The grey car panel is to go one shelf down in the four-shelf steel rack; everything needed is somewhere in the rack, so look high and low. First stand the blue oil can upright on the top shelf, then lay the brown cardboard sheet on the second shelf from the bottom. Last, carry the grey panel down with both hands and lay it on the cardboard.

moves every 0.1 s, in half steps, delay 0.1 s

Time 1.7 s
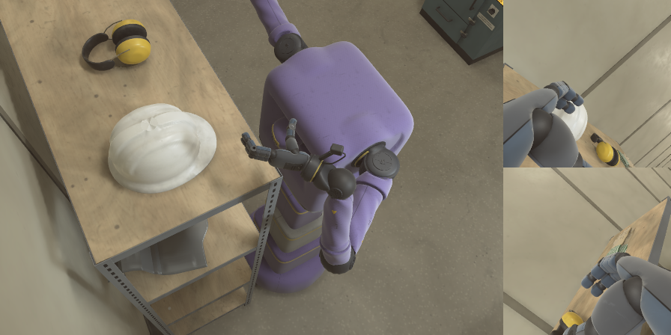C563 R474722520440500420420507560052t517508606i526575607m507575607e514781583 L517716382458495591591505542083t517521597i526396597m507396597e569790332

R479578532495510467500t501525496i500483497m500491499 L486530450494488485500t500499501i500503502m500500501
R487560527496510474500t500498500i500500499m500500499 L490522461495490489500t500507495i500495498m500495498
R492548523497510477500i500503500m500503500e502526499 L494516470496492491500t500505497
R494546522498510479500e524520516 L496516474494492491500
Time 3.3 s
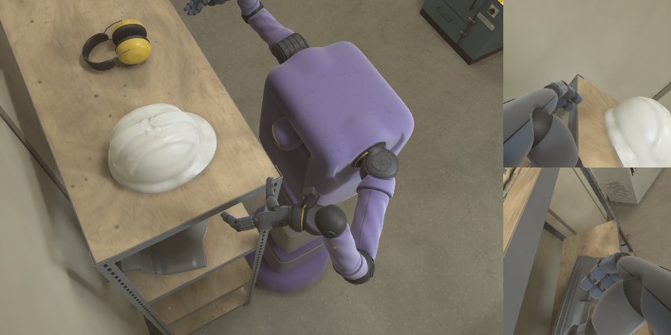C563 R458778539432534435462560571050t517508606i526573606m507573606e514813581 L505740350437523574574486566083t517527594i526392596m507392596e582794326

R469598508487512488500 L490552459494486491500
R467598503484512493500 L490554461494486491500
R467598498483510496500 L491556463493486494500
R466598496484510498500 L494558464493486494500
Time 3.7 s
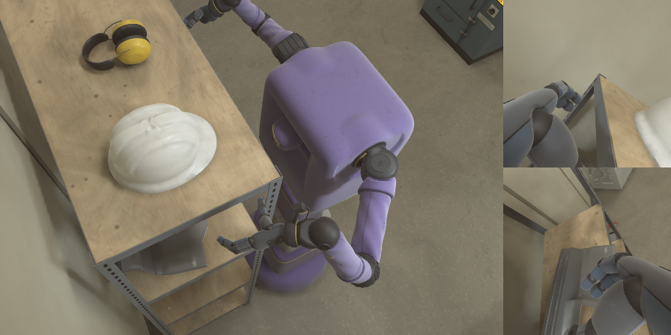C563 R451800541429533437473570567050t517508606i526573606m507573606e523827579 L502752341432531566565485574083t517527594i526392596m507392596e587799325

R465598495483510500500e544554476 L493560466496488495500
R467598494483510500500 L492560471497490497500
R472600496482510499500 L492562475496494502500
R480602498483512496500 L494566479497496503500
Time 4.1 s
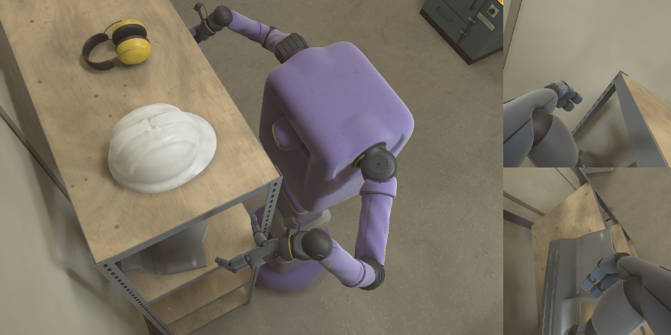C563 R443822540425526439478578559050t517508606i526573606m507573606e533839573 L500765334428535560559486580083t517527594i526392596m507392596e592805325

R490602497486512493500e539540469 L491568484498500505500
R502602499487510490500e544536471 L493566488499502507500
R513602501487510488500e545534469 L495560489499502507500
R523602504488512487500e547530468 L497546493500502504500
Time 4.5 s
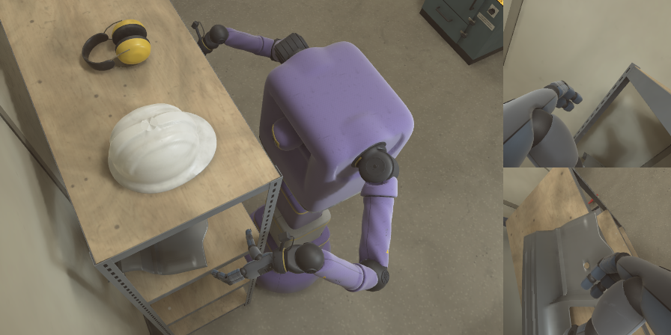C563 R441844539422524442488585552050t517508606i526573606m507573606e542849566 L497780330426533559559490580083t517527594i526392596m507392596e599814326

R532600504490512485500e548524470 L499522498
R538598504491510482500e547518472 L501504502501500502500
R543594506492510480500e546514475
R546592507492510480500e545510477
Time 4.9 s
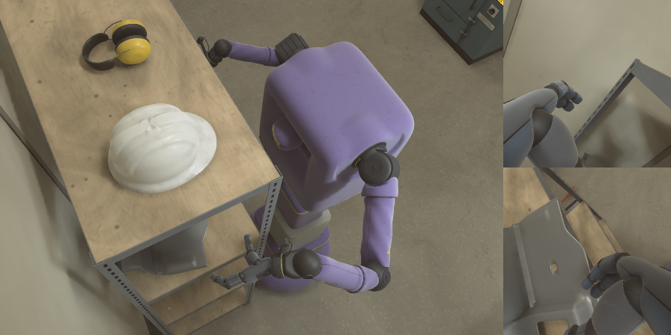C563 R448866540420529447502589546050t517508606i526573606m507573606e552854559 L497785329426531559560491579083t517527594i526392596m507392596e601818327

R549592508494510479500
R549592508494508479500
R550594506492508480500 L503498501
R545594505492510481500
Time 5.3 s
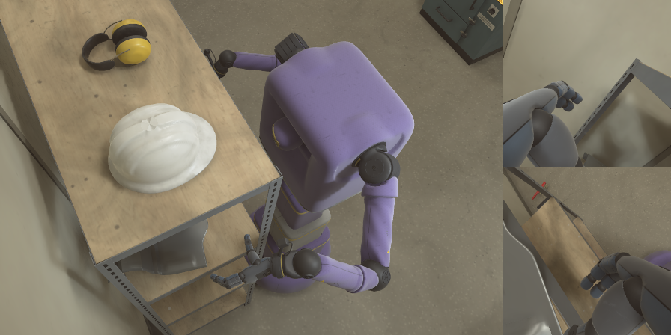C563 R458887541422538450519590540050t517508606i526573606m507573606e561856554 L497785329426531559560491579083t517527594i526392596m507392596e601818327

R541594505491512482500e520508479
R538596504491512482500e512508482
R532600504490512485500e504510479
R522602502488512487500e491510484
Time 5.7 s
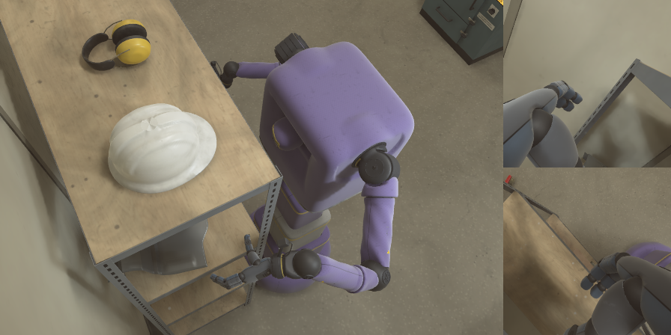C563 R467908542424545454533589532050t517508606i526573606m507573606e566858549 L497785329426531560560491579083t517527594i526392596m507392596e601818327

R511602500487514490500e477516481
R499602498486516493500e465522473
R493598494485516495500e457522470
R491586495488516496500
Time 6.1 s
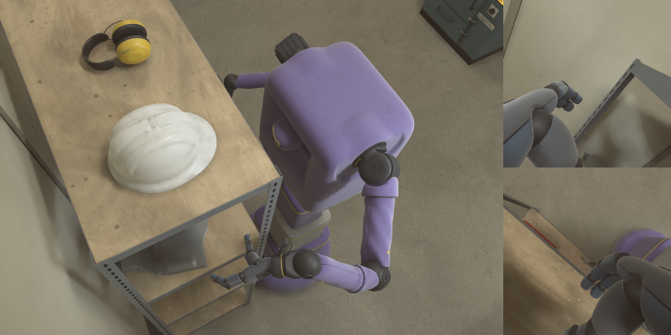C563 R468931541422546458542589518050t517508606i526573606m507573606e562861544 L497785329426531560560491579083t517527594i526392596m507392596e601818327

R494570496490512497500
R497548497492508497500
R498522501
R501504502500502500500
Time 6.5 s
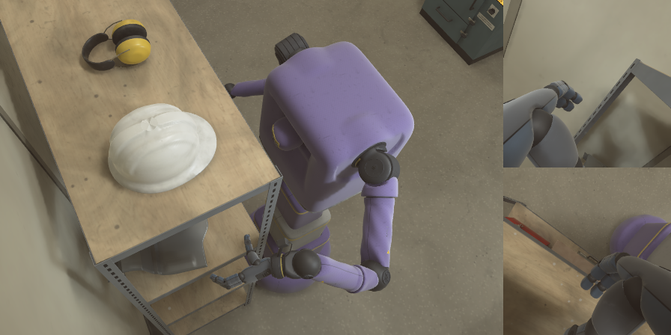C563 R466944540420544461545589509050t517508606i526573606m507573606e554865539 L496785329426531559560491579083t517527594i526392596m507392596e601818327

hold
hold
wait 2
R502498504 L503496503
L504494505
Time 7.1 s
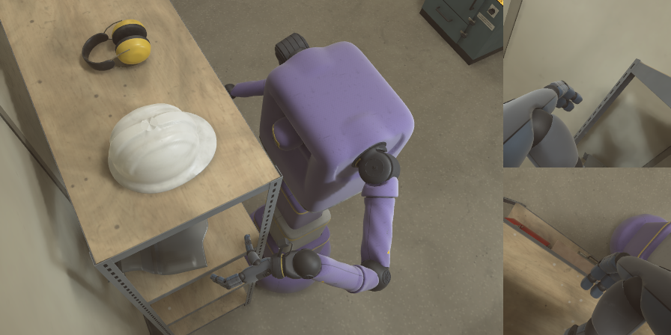C563 R467945540419545461545589509050t517508606i526573606m507573606e553865539 L497785329426531559560491579083t517527594i526392596m507392596e601818327

hold
hold
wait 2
R503502501 L503502501
R503510501e500514496 L503510501e496514502
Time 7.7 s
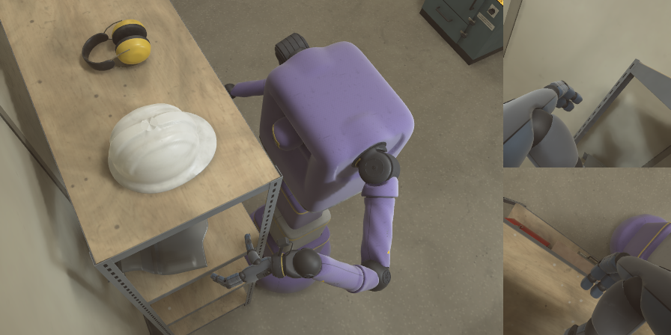C563 R467945540419545461545589509050t517508606i526573606m507573606e553865539 L497784329426531559560491579083t517527594i526392596m507392596e601817327

R501516502e501526491 L503516503e494524500
R501522502e501532491 L502522504e494532500
R501528502e499534492 L501526502e494534502
R503536501e499540492 L503534501e496540502
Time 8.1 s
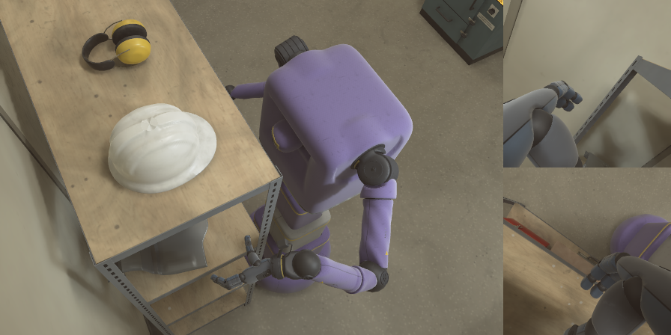C563 R467948540419545461545589509050t517508606i526573606m507573606e553869538 L497788329426531560560491579083t517527594i526392596m507392596e601822327

R503542501e499544492 L503540503e498546501
R503546501e497546493 L503544503e499548503
R501550502e492546490 L503550501e501550502
R501546502e493544492 L503548501e501548502
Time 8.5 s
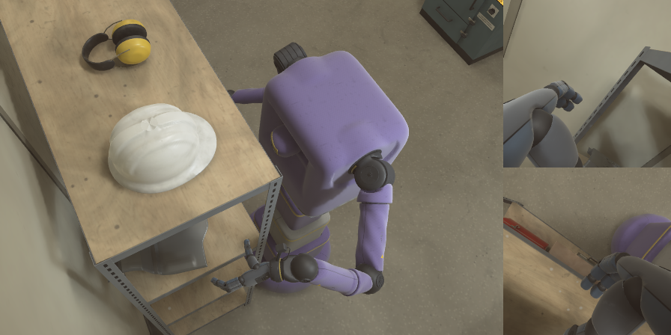C563 R467958540419545461545589509050t517508606i526573606m507573606e553878536 L497797329426532560560491579083t517527594i526392596m507392596e600831328

R500540500e498542494 L501540502e498544501
R503538501e500542496 L502536504e496542500
R503538501e500544496 L503538503e496544500
R503540501e498544496 L503538503e496544502
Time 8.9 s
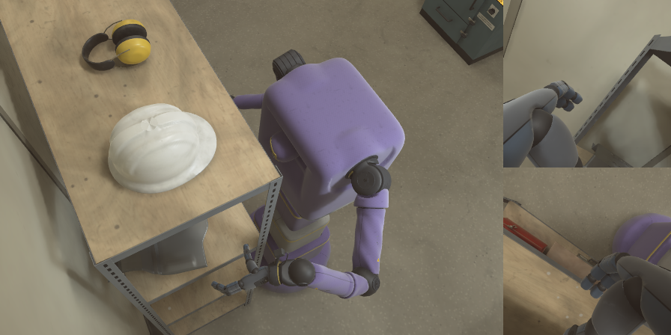C563 R467967540419544461545589509050t517508606i526573606m507573606e552887535 L497807329426532560560491579083t517527594i526392596m507392596e600841328

R501540502e496542495 L503540501e498544501
R501538502e498542496 L501538502e498542501
R503540501e498542496 L501538502e497542499
R503540501e498542496 L503538501e497542499
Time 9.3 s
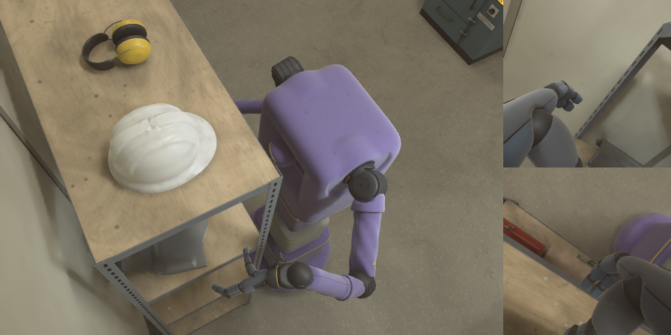C563 R467976540419544461545589509050t517508606i526573606m507573606e552897534 L497817329426532560560491579083t517527594i526392596m507392596e600851328

R501538502e498542496 L503536501e497542499
R501540502e498544496 L503540503e498544501
R501540502e498544496 L503540503e497544499
R501542502e498544494 L503542501e498546501
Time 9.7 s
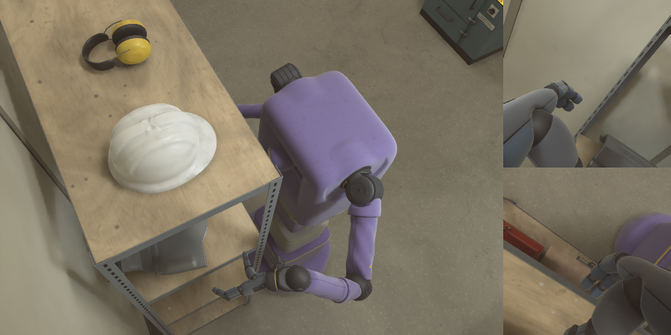C563 R467985540419544461545589509050t517508606i526573606m507573606e552906533 L497825329426531560560491579083t517527594i526392596m507392596e600860328

R501540502e498544494 L501540502e496544500
R502540499e498542496 L501538502e496542500
R502538499e498542496 L503538501e497542499
R503538501e498542496 L503536501e497542499
